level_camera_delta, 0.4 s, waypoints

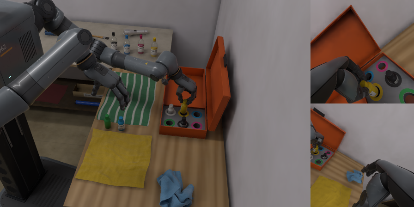R -126 669 762, 0 100 0, 95 0 -31, 96, tips 17 -13 122, 29 106 124, 6 107 125, -18 107 121. L 176 910 1023, -1 100 1, -99 -1 11, 11, tips 17 -30 123, 25 -59 124, 6 -55 124, -14 -43 56. Base. Camera 1027, 3 67 74, 100 -4 0

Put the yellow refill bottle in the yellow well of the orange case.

R500500500 L502515499500501500489t501493498i500506498m500503498r500500500 B500500500
